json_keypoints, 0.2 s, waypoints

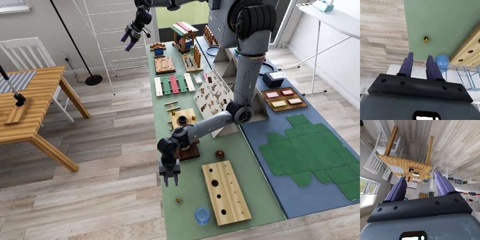R 567 -271 467, 71 -3 -71, -25 92 -29, 74. L 413 528 158, 4 42 -91, -100 10 0, 36. Base. Camera 392 803 974, -8 -62 -78, -98 18 -3
{"right": {"points": [482.0, -267.0, 551.6, 578.8, -313.7, 480.6, 555.0, -227.5, 453.1]}, "left": {"points": [407.7, 478.2, 266.4, 384.9, 531.2, 157.5, 440.3, 525.6, 157.5]}, "base": [0.0, 0.0, 0.000]}

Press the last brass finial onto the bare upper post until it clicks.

{"right": {"points": [482.1, -267.0, 551.5, 578.9, -313.7, 480.6, 555.2, -227.5, 453.1]}, "left": {"points": [403.1, 511.7, 223.4, 374.5, 561.8, 114.5, 430.2, 562.6, 114.5]}, "base": [0.0, -0.1, 0.000]}
